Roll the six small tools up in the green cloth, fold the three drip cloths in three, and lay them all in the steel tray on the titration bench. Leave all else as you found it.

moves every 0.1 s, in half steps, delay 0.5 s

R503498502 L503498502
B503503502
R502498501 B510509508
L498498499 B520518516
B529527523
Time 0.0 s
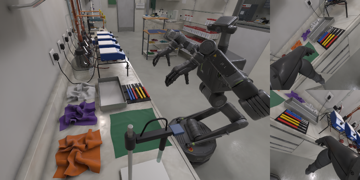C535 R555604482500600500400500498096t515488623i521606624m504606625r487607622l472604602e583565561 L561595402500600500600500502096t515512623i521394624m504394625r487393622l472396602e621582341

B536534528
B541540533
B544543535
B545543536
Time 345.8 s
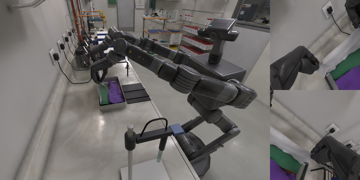C535 R440590450486599496405485471000t516536625i522549625m505547625r487547622l472549609e527572506 L454590398484599499598516508000t514465625i522452625m504452625r488453621l473451609e552566361

R529514504501502496500e510508520 L531516505
R528520505e511506523 L531520505500500497500
R530518507501502498500 L531520505500500497500
R531524505501502496500 L530526507501500496500
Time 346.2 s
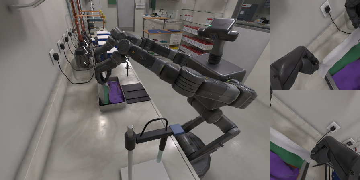C535 R445592452488599497405487472000t516536625i522549625m505547625r487547622l472549609e529573511 L459592399486599499599514507000t514465625i522452625m504452625r488453621l473451609e553565356

R528526505501500496500 L528528505501500496500
R524526505501500496500 L524528505501500496500
R522526504 L522528504
R523526502502500497500 L524528505500500497500
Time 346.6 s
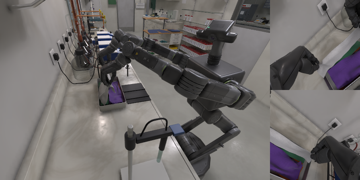C535 R451596453490599497404489474000t516536625i522549625m505547625r487547622l472549609e531574516 L465596401488599499599512507000t514465625i522452625m504452625r488453621l473451609e555565351

R522526504 L524528505501500496500
R518524503500500497500 L518526503
R513520502500500497500 L513520499500500497500
R507510500 L508510499
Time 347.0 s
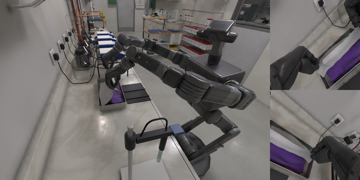C535 R457602455493600498404492474000t516536625i522549625m505547625r487547622l472549609e533576520 L471603402491600500599509507000t514465625i522452625m504452625r488453621l473451609e555566348

hold
hold
hold
hold
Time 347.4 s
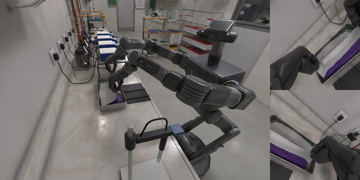C535 R461608456495600498403495474000t516536625i522549625m505547625r487547622l472549609e534579523 L475609403493600500599507508000t514465625i522452625m504452625r488453621l473451609e555569345

hold
hold
hold
hold
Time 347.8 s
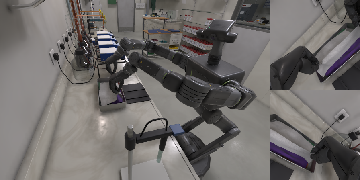C535 R461609456495600498403495474000t516536625i522549625m505547625r487547622l472549609e535580524 L475610403494600499599506508000t514465625i522452625m504452625r488453621l473451609e555569345

R500502497501500498500 L500504497
R498508496 L497508498501500498500
R493510495501500498500 L492510497e496502509
R491508496501500498500 L491508496501500498500
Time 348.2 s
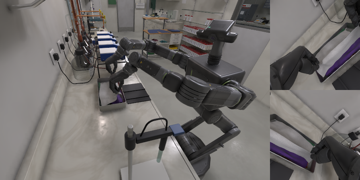C535 R461609456495600498403495474000t516536625i522549625m505547625r487547622l472549609e535580524 L475610403494600499600506508000t514465625i522452625m504452625r488453621l473451609e555569345

R488508496 L487506493
R485508494501500498500 L483508493501500498500
R479508492 L479508492
R474510491 L476508493
R474510491500500500500 L474508491498500499500
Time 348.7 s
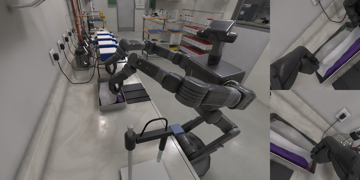C535 R460611455496600499403496474000t516536625i522549625m505547625r487547622l472549609e534580523 L474611403495600500600505507000t514465625i522452625m504452625r488453621l473451609e554570346

R477510491 L477508491
R480510493500500500500 L480510493500500500500
R483512493501500498500 L483512493
R483514493 L483514493501500498500
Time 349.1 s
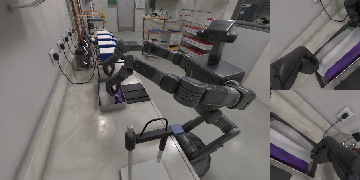C535 R456613454498600500403498474000t516536625i522549625m505547625r487547622l472549609e532580520 L470614402496600500600504508000t514465625i522452625m504452625r488453621l473451609e553572348

R483514493 L483514493
R483514496500500500500 L485514494
R486512495 L486512495500500500500
R490510493500500500500 L489510495
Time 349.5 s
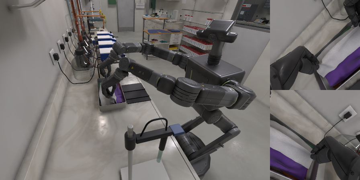C535 R450616453499600500403499474000t516536625i522549625m505547625r487547622l472549609e529582515 L464617401497600500600503507000t514465625i522452625m504452625r488453621l473451609e551575351

R493506495 L493506495
L500502497
hold
hold
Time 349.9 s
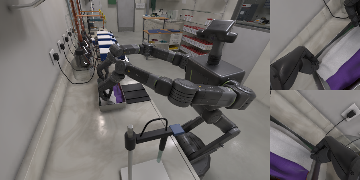C535 R446620452500600500403500474000t516536625i522549625m505547625r487547622l472549609e527583512 L460620399498600500600502507000t514465625i522452625m504452625r488453621l473451609e550578354

hold
R500500497501500498500 L500500497
R497504498 L498504496501498498500
R495506497501500498500 L495504497500496497500
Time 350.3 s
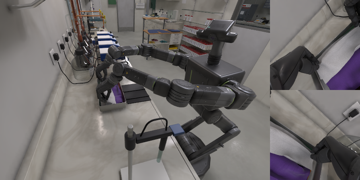C535 R443622451500600500403500474000t516536625i522549625m505547625r487547622l472549609e526584510 L457622399498600500600502508000t514465625i522452625m504452625r488453621l473451609e549579356

R494504498 L495504497500496497500
R495502497501500498500 L497502498501496498500
R495502497 L497500498
R496498495t500511496i499496498m500500499r500502500l500502500 L496498495t501489497i499503498m500500499r499498501l500498500
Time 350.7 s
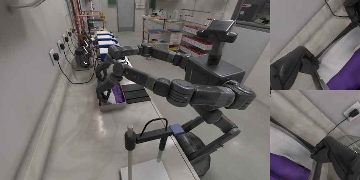C535 R443623451501600500403501474000t516536625i522549625m505547625r487547622l472549609e526584509 L457623399498600500600502508000t514465625i522452625m504452625r488453621l473451609e549580356

R497496498t499508498i499500500m500503500r500504500l500505500 L498498496t501493499i499498500m500496500r499495500l499495500
R498492499499500502500t499500499i500512501m499511500r500508500l500511500 L500494497t501500500i499490501m500490501r500492500l499490500
R500492497t499505499i500506500m499506500r500506500l500505500 L501492498t501496500i500493501m500494501l499494500
R500490497499500502500t500498499i500510498m500509500r500509500l500507500 L501490498t501503499i500485500m500492500r500491500l501493500
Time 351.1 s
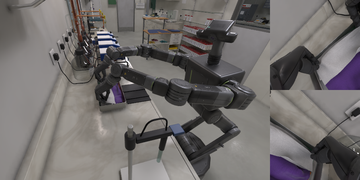C535 R441624451502600501403502474000t516536625i522549625m505547625r487547622l472549609e525584507 L455624398500600500599500511000t514465625i522452625m504452625r488453621l473451609e549581360

R498488496500500503500t500499500i500503499m500503500r500504500l500503500 L500490497t500500499i500496500m500498500r500497500l501497500
R497484498499500504500t500493500i500507500m500507500r500508500l500507500 L500488497499500502500t500506500i500494500m500494500r500493500l500493500
R497482498499500504500t500496500i500502501m500503500r500504500l500504500 L500482497499500504500t500503500i500500499m500497500r500497500l500496500
R500478497499500504500t500494500i500504500m500505500r500505500l500506500 L501478496499500504500t500506501i500496500m500494500r500494500l500494500
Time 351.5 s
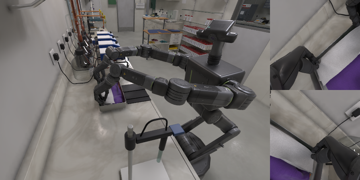C535 R440624450502600500403502474002t515537624i521554626m504554625r487553622l472556609e524584506 L454624398500600501599500511002t515463625i521448626m504446625r487447621l472444609e548581361

R502474497499500504500t500497500i500502500m500502500l500503500 L502474494499500504500t500502500i500499500m500498500r500498500l500498500
R506472499499500504500t500496500i500503500m500503500r500503500l500504500 L505472493499500504500t500504500i500497500m500496500r500496500l500496500
R509468501t500497500i500503500m500503500r500503500 L510470493t500502500m500499500r500499500l500499500
R513466502499498502500t500497500 L519468491500500503500t500503500i500497500m500497500r500497500l500497500e508478479
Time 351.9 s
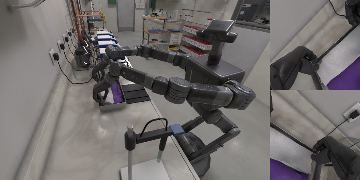C535 R439622450500600500403500474012t515534624i521561625m504561625r487561622l472562609e524584505 L454622398500600500599500511012t515466624i521439626m504440625r488440621l472438609e548581363

R518464503t500497500i500503500m500503500r500502500l500502500 L522464486e510476473
R522462504500498500500 L526462484500500503500t500503500i500498500m500498500r500497500l500497500e508478471
R522460504t500498500r500502500l500502500 L528462485500502503500i500498500m500498500e513476468
R522464504500498503500i500501500 L528464485t500502500i500498500m500498500r500498500e513478472
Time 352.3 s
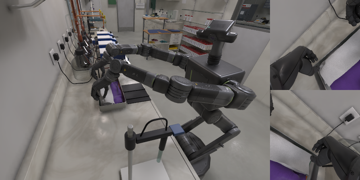C535 R439616450497600499403497474020t515529624i521564625m504564625r487565622l472567609e525582506 L453616397497600499599504511019t515470624i521436625m504436625r487435621l472433609e549578361

R522468504500498503500t500498500i500502500m500502500r500502500l500502500 L526468484t500502500i500498500m500498500l500498500e509488477
R519472504500498500500 L521472488500502500500i500498500r500499500e508490481
R516478502e503486502 L517480490m500499500r500499500
R510488500500498500500 L512488494
